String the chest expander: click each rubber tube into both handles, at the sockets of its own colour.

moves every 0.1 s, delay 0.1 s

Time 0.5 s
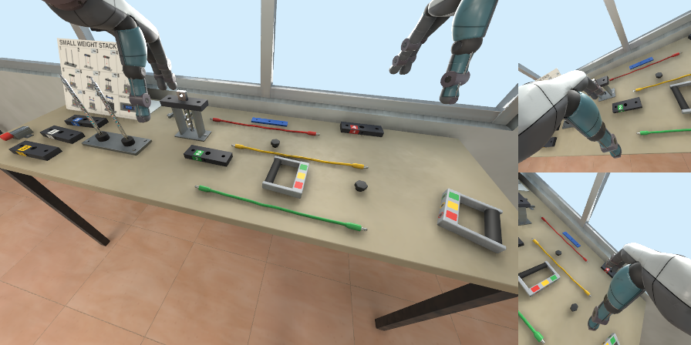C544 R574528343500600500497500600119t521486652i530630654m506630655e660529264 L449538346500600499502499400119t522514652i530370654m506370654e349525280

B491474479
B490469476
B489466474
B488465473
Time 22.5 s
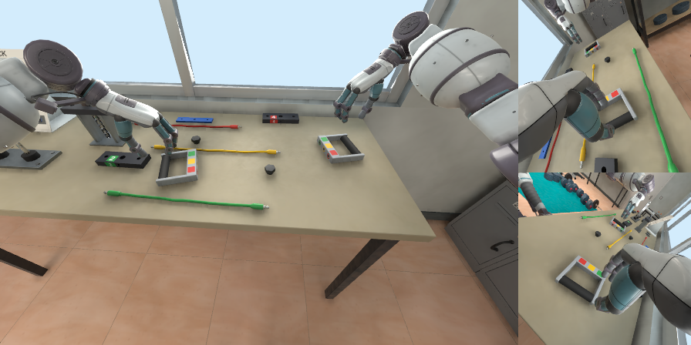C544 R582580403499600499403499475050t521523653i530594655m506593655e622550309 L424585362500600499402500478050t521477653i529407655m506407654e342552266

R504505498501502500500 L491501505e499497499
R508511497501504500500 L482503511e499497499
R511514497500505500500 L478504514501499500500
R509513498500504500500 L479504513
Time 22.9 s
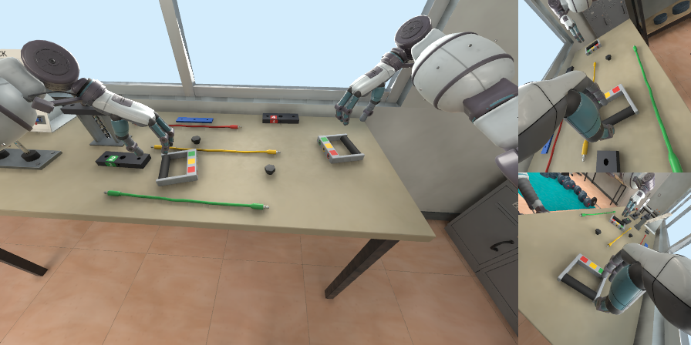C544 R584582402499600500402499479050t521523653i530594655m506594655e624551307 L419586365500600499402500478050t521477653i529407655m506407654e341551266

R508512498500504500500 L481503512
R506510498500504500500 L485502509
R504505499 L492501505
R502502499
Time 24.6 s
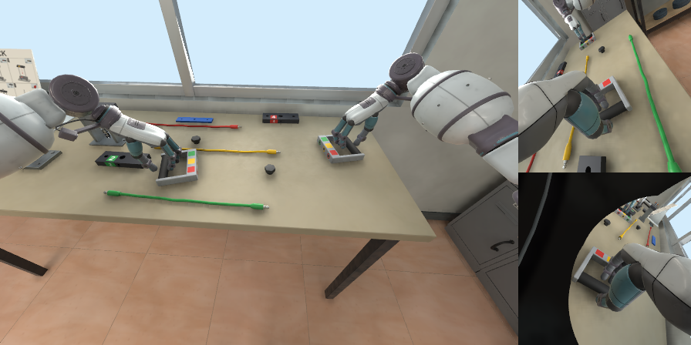C544 R583602393500600500401500485037t521530653i530587655m506587654e634563295 L423601362500600500402500478030t522466652i530417654m506414654e341556264

L500500500
hold
Rt500503500i500497500m500498500 Lt500498500i500502500m500502500
Rt500506500i500494500m500495500 Lt500495500i500505500m500505500
R500500501m500495500 Lm500505500
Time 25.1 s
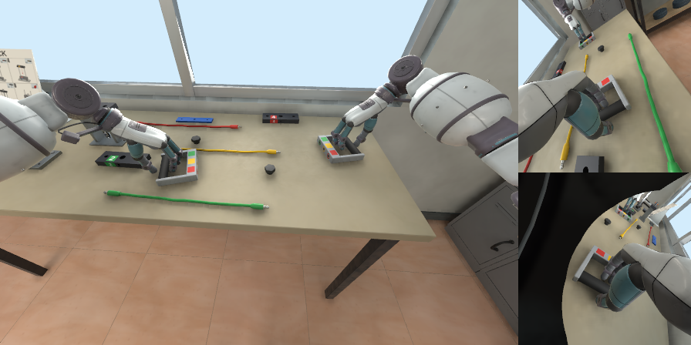C544 R583602393500600500401500485037t521529653i530587655m506587655e634563295 L423602362500600500402500478037t521470653i529413655m506413655e341556264

R500500502500499500500t500505500i500494500m500495500 Lt500496500i500505500m500505500
R500500503t500499500i500494500m500495500 Lt500497500i500505500m500505500
Rt500498500i500494500m500495500 Lt500497500i500505500m500505500
R500500503i500498500m500495500 L500500500500499500500t500497500i500505500m500505500
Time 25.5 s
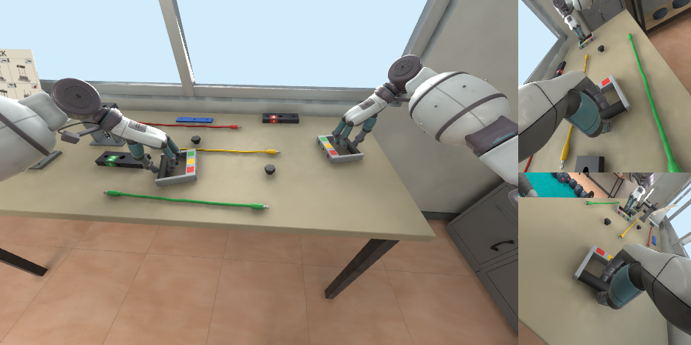C544 R583602394500600500401500484025t521534654i530579655m506580655e633563296 L423602362500600500402500478025t521465653i529420655m506419655e341556264

R499500506500498500500m500495500 Lt500501500i500501500m500501500
R499500510500497500500m500498500 L500500500500499500500t501490497i500507498m500503498
R498500514500496500500t501513497i500491497m500497498 L499500500500499500500t502478493i500513495m500506496
R499500516501496499500t502524494i500484495m500495497e484493517 Lt503471490i500517493m500509496
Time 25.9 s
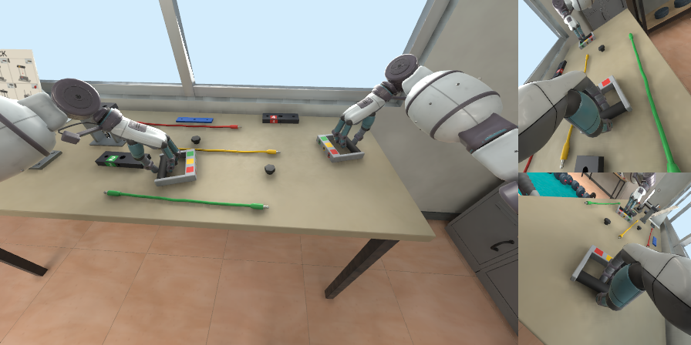C544 R582602396499600500402499482025t521531654i530578655m506576655e630563299 L423602362500600500403500477023t521465653i529422655m506421655e341556264

R498500516501496499500t503531490i499480493m501491496e484491516 L500500500500499500500i500517494
R499499513500496499500m501490496 Li500517494m500509497
R499499508500498500500t503529490i499481493 L500500500500499500500
hold
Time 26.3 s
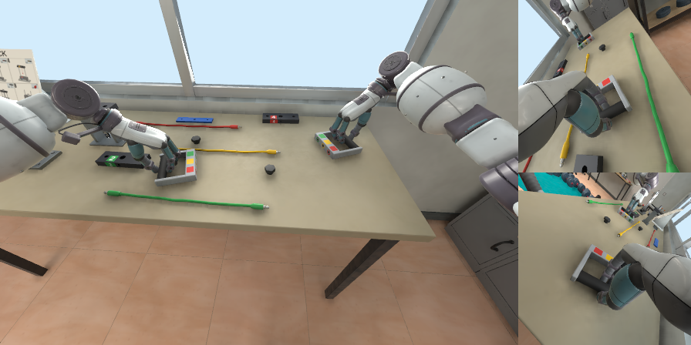C544 R582603402500600500403500476020t521535653i529575654m506576654e623560305 L423603362500600500403500476020t521462652i530423654m506422654e341556263

hold
hold
L503500501
L506500501
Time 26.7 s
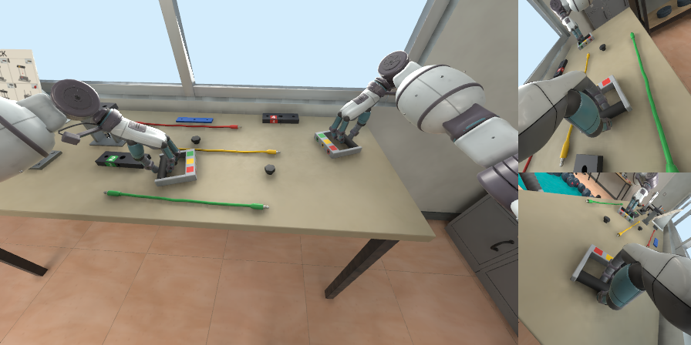C544 R582603403500600500403500475020t521535653i530575654m506576654e623560306 L423603362500600500403500475019t521462652i530423654m505422654e341556263

L508499502
L507499502
L504500501
hold
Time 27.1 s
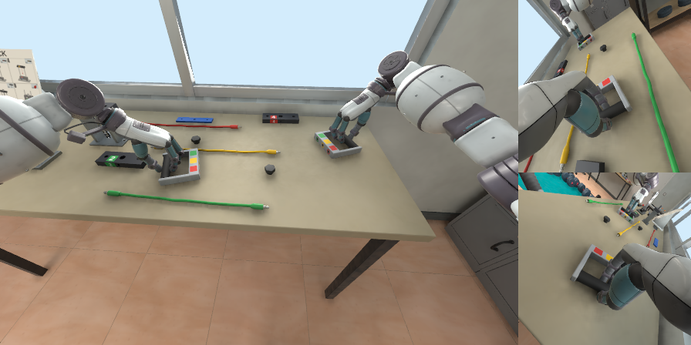C544 R582603403500600500403500475020t521535653i530575654m506576654e623560306 L426603363500600500403500475019t521462652i530423654m505422654e342557265

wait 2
Rt502515496i500490497m500495498 Lt501486496i499509497m500505498
Rt500499500i500499500m500499500 Lt501500500i500501500m500501500
Ri500501500m500501500 L500499500t500501500i500499500m500499500
hold
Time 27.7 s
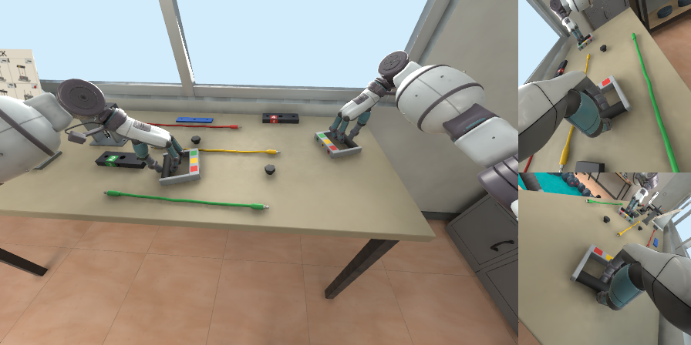C544 R582603403500600500403500476021t521534653i530575655m506577655e623560306 L426603363500600500403500475021t521463652i530422654m505422654e342557265

Rt500501500i500501500m500501500 Lt500500499i500499500m500499500
Rt500500499i500501500m500501500 Li500499500m500498500
Rt500496500i500505500m500506500 Lt500504500i500495500m500495500
Rt500492500i500512500m500510500
Rt500490500i500513500m500512500
Rt500491500i500512500m500510500
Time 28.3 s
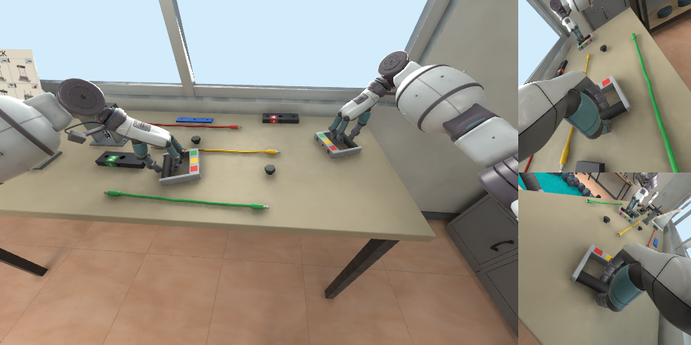C544 R582602403500600500403500475032t521529653i530582655m506583655e623560306 L426602363500600500403500475030t521467652i530417654m505417654e342557265

Rt500496500i500506500 Li500499500m500499500
Rt500499500
Lt500500501
hold
R500499500 Li500499500
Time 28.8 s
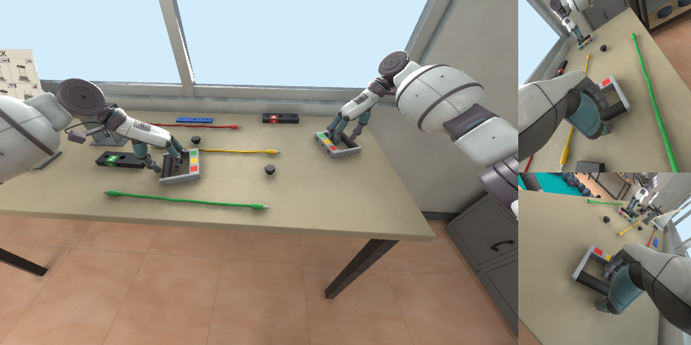C544 R582602403500600500403500475050t521522653i530593655m506593655e623560306 L426602363500600500403500475033t521469653i530416654m505415654e342557265

hold
R500496500 L500496500
R500493500 L500490500
R500486500 L501481500
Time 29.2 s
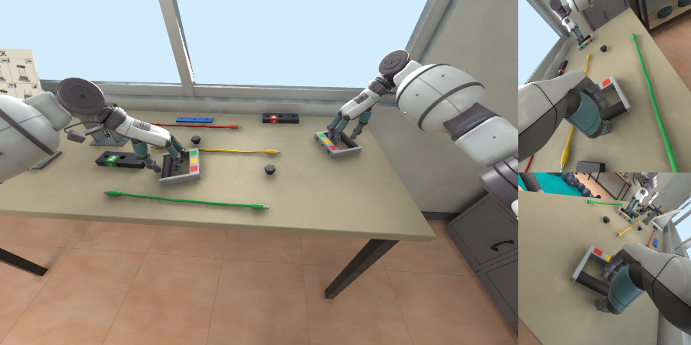C544 R582601403500600500403500476050t521522653i530593655m506593655e623560306 L426601363500600500403500475033t521469653i530415654m505415654e342557265

R500480499 L503473501
R500476499500500501500 L510469503500498500500
R500477500499500503500 L521469506500495500500e505490513
R501484500498500506500 L529478509500491500500
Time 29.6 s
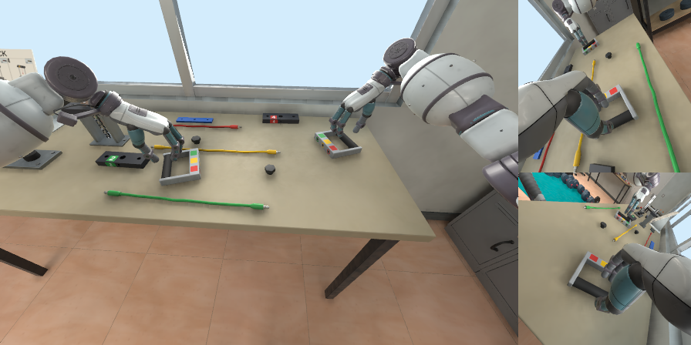C544 R582594403500600500403500476050t521522653i530593655m506593655e623557306 L428592364500600500403500474033t521469653i530415654m505415654e342554267

R502496500497500509500 L534488511500487500500
R502505499498500509500 L536498512500483499500
L536501512501482499500
L537502511501482500500e511500517
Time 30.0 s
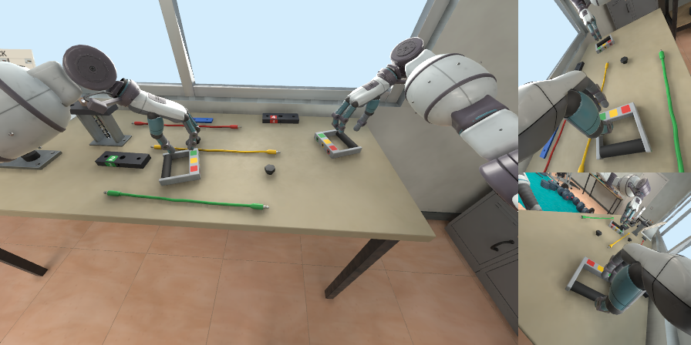C544 R582591402488599498404488476050t521522653i530593655m506593655e622557307 L443586368500600499411500454033t521469653i530415654m505415654e346553274

L536501510501482500500e513499519
L536502511501482499500e515499521
L536503511501483499500
L537503512500483500500
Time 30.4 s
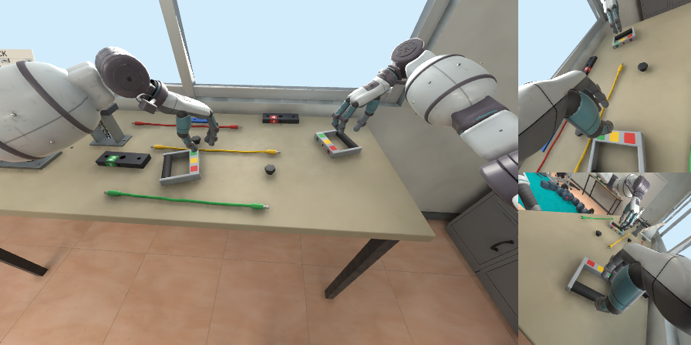C544 R582591402488599498404488476050t521522653i530593655m506593655e622558307 L458587373500600500426500433033t521469653i530415654m505415654e352553282

L537502512500482500500
L537502511501482500500
L536503511501482500500
L536503511501482500500e530502528
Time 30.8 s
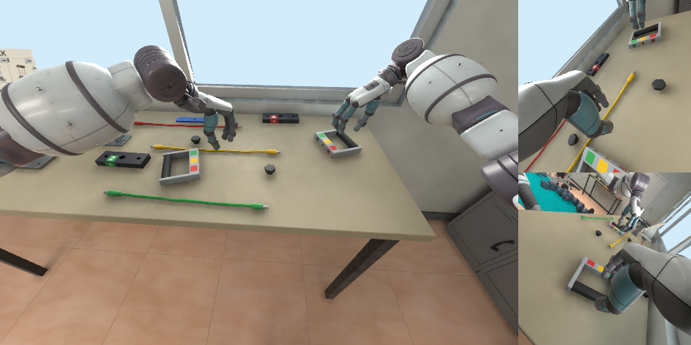C544 R582591402488599498404488476050t521522653i530593655m506593655e622558307 L473587377500600500445500416033t521469653i530415654m505415654e362554293

L536503511501482500500e532501528
L536502511501482500500e535501528
L537502511500482500500e538502528
L535502511500483500500
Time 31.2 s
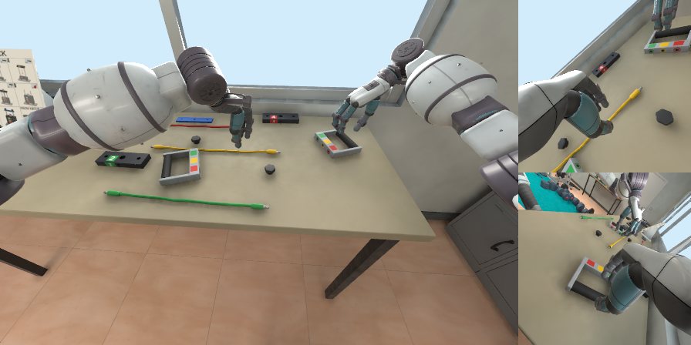C544 R582591402488599498404488476050t521522653i530593655m506593655e622558307 L486588381500600500466500406033t521469653i530415654m505415654e375555305

L533503510500484501500
L528503509501486501500
L524502507501489500500
L516501505500492500500
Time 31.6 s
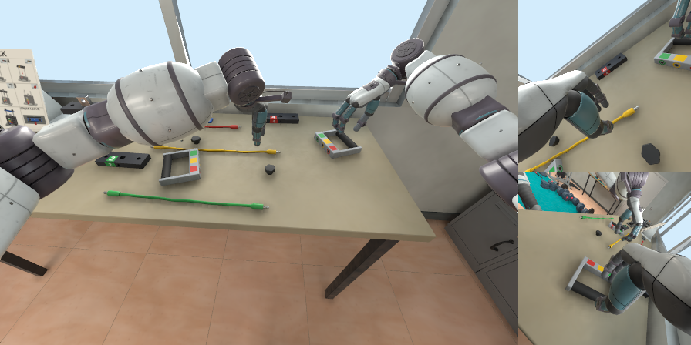C544 R582591402488599498404488476050t521522653i530593655m506593655e622558307 L501589386500600500490500400033t521469653i530415654m505415654e391556315

hold
hold
hold
L500500500
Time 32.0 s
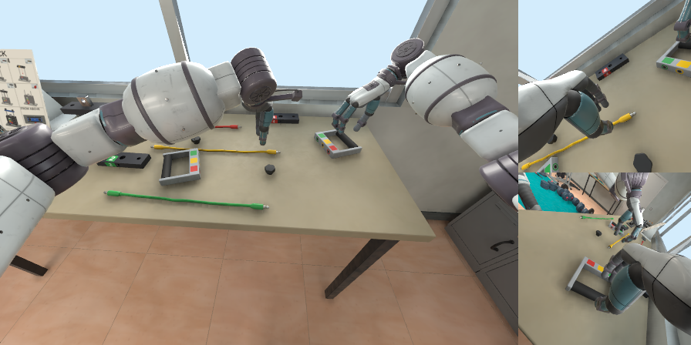C544 R582591402488599498404488476050t521522653i530593655m506593655e622558307 L504589387500600500496500400033t521469653i530415654m505415654e396556317

Rt500498500i500503500m500503500 L504504499t500497500i500503500m501503500
Rt500494500i500507500m500507500 L510510498500501500500t500496499i500501500m501501500e505502502
Rt500491500i500510500m500510500 L515516497500502500500t501487497i499507499m500504499e509505503
Rt500489500i500511500m500511500 L517519496t500499500i500501500m500502500e510508503
